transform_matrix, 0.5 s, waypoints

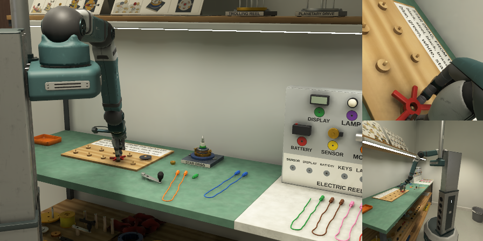R 277 562 853, 1 2 -100, 38 93 2, 10, tips 15 29 124, 15 62 126, 7 45 63. Base. Camera 19 -1325 1462, 26 94 -23, 96 -27 0
matrix: -0.925 0.379 0.010 0.277 0.379 0.925 0.016 0.562 -0.004 0.019 -1.000 0.853; gripper: 0.010; thumb: 0.015 0.029 0.124; index: 0.015 0.062 0.126; middle: 0.007 0.045 0.063
base: 0.000 0.000 0.000

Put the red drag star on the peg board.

matrix: -0.926 0.379 0.010 0.277 0.379 0.925 0.018 0.562 -0.002 0.020 -1.000 0.849; gripper: 0.020; thumb: 0.015 0.019 0.124; index: 0.015 0.073 0.126; middle: 0.007 0.045 0.065
